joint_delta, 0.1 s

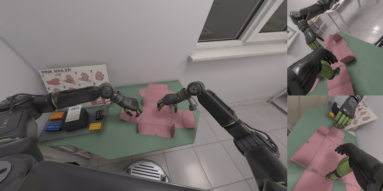R joints 46 32 -48 95 79 -79 -42, 455 -89 880, -1 -3 -100, 5 100 -3, 89, tips 15 -5 125, 21 99 125, 4 99 125, -12 100 122, -28 100 105. L joints 64 56 -81 115 95 -49 -38, 382 115 891, 2 -7 -100, -7 100 -7, 20, tips 16 -32 122, 21 -65 124, 4 -69 124, -12 -70 122, -28 -72 109. Torso joints 437. Base. Head 9 49. Camera 101 12 1404, 65 10 -75, 15 -99 0

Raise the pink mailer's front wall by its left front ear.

R494469477481469516500501t500500500i500500500m500500500r500500500l500501499 L509483489532457490553496t500501500i500500500m500500501r500500500l500500500 B500500500 E499500
